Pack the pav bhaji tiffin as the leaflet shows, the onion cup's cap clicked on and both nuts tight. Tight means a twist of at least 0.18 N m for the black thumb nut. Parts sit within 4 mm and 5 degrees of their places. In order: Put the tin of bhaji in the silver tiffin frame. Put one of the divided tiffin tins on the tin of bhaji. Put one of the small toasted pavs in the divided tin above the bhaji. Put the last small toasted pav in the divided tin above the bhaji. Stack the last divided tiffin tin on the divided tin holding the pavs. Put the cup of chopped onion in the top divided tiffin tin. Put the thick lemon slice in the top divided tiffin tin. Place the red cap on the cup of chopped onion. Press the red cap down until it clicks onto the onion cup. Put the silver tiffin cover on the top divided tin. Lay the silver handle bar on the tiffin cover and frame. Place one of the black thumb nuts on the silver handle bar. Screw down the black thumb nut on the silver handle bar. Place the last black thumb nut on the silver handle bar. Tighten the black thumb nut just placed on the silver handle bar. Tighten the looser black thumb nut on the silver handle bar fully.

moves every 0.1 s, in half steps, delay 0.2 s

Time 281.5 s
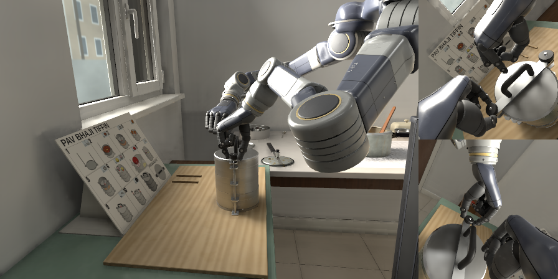C514 R506556459486594470460467414000t521544581i517548624m506543574r490540566l478539560e575513553 L512559437499600500593501463009t511470624i519436626m507456569r490459563l479460556e540524349

Lt500483497i502516495
Lt501484497i500516495
Lt503484497i498516495
Lt496500500i503501500
Lt495503500i504499500
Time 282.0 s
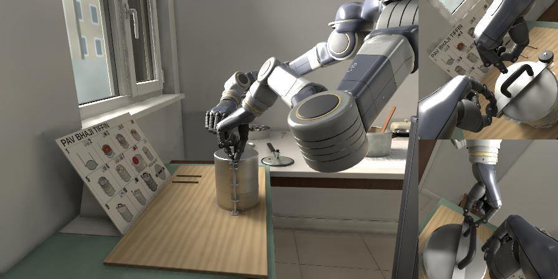C514 R506556459486594470460467414000t521544581i517548624m506543574r490540566l478539560e575513553 L512559437499600500593501463001t503464624i528440626m507456569r490459563l479460556e540524350

Lt497504500i503497500
Lt503507500i496494500
Lt511509500i489492500
Lt516508500i485494500
Lt513503500i488498500
